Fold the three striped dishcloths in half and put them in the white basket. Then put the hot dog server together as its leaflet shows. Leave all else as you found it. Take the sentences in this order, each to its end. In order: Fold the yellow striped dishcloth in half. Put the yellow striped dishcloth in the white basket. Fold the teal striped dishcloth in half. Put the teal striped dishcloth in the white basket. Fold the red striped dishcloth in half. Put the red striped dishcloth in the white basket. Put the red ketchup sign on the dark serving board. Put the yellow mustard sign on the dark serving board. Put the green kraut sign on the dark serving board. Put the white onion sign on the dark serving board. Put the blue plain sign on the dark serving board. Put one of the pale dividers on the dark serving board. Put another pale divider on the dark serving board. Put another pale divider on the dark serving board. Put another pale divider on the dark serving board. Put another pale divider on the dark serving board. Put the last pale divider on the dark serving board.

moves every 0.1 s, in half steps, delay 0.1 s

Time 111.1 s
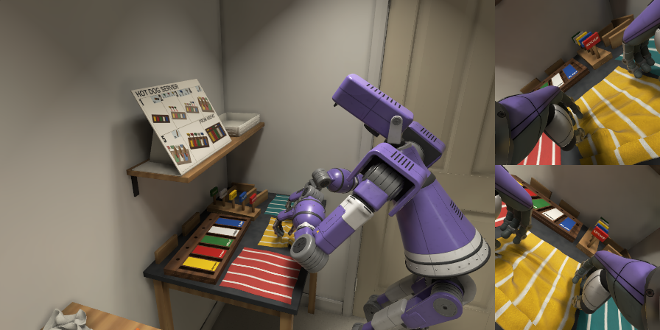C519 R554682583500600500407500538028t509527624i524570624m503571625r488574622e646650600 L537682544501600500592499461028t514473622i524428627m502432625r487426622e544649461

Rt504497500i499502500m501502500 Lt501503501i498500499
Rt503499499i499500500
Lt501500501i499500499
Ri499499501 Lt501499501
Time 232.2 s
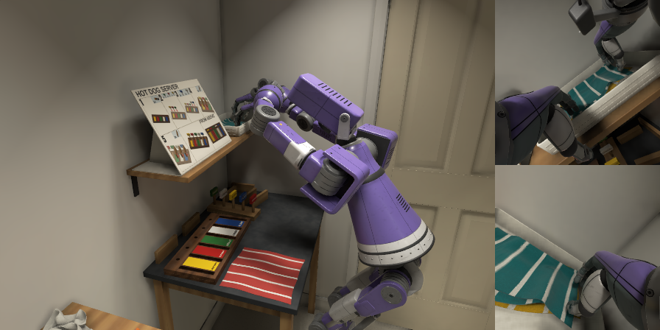C519 R488580670478597510412476540036t515521624i521572625m504572625r487573622e571575617 L497582621481598508589521460073t515497624i521409626m504410625r488409622e513558535

R498508501 L499512498e495500496
R498508501500498500500 L500510500
R496508502 L500512500
R496506502 L502512499
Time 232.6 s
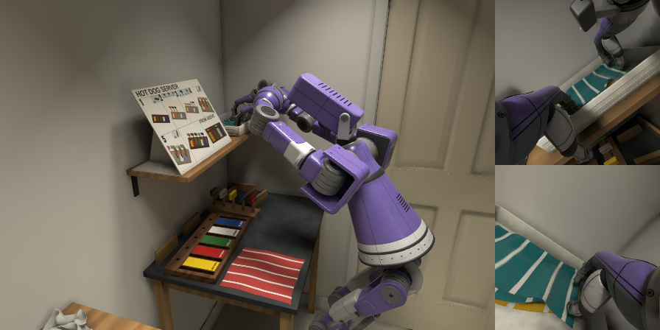C519 R487582671478597510411475539036t515521624i521572625m504572625r487573622e571576617 L497585621481598508589521460073t515497624i521409626m504410625r488409622e512558534

R498506501501500502500 L500512500
R498506501501498502500 L500510500
R499506503 L500508500
R498502501 L500506500
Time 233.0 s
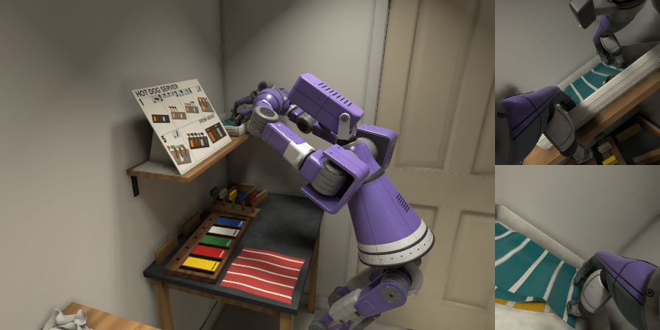C519 R487583671477597510411475538036t515521624i521572625m504572625r487573622e571577618 L497587621481598508589521460073t515497624i521409626m504410625r488409622e511559534

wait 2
L500500500
hold
R498504501
R498506501
R498508501
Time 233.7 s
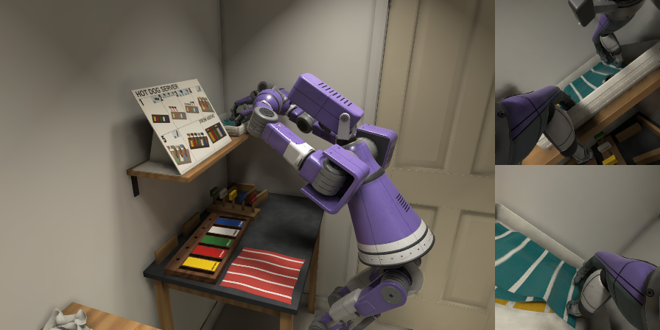C519 R486583671477597510411475538036t515521624i521572625m504572625r487573622e570577618 L497587621481598508589521460073t515497624i521409626m504410625r488409622e511560534

R498508501
R498508501
hold
R497510504t501499500
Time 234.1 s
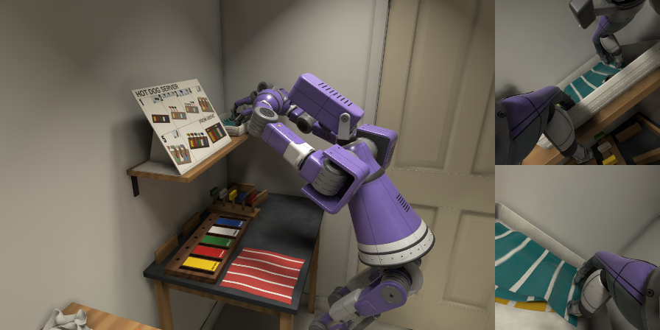C519 R486583671477597510411475538036t514522624i521572625m504572625r487573622e570578618 L497587621481598508589521460073t515497624i521409626m504410625r488409622e511560534

Rt502498501
R496508502
hold
hold
hold
